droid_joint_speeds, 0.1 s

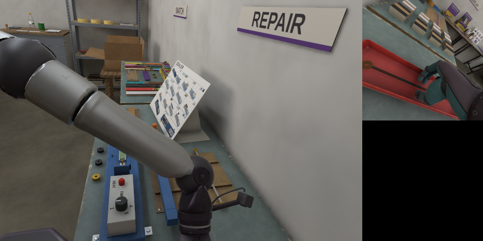R joints 37 100 36 25 93 -60 -77, 621 -437 25, 1 -4 -100, -16 -99 4, 22, tips 15 26 124, 23 64 125, 7 63 125, -10 41 65, -22 39 59. Torso joints 847. Base. Camera 497 -621 511, 25 86 -45, 97 -24 8

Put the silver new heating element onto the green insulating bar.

[0.16, -0.62, 0.01, 0.87, -0.03, -0.17, 0.29, 0.83, 0.000, 0.000, 0.000, 0.000, 0.000, 0.000, 0.000, 0.000, 0.000, 0.000, 0.000, 0.000, -0.002, 0.001, 0.010, 0.000, 0.000, 0.000, 0.00]
